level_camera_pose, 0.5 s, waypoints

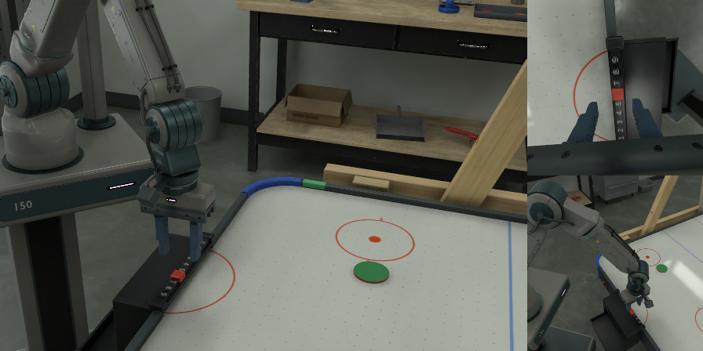R -125 618 947, 0 100 0, -96 0 29, 45. Camera 1595, 1 45 89, 100 -2 0
R469655487500600500404500529045

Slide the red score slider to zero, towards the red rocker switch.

R468658487500600500404500529044
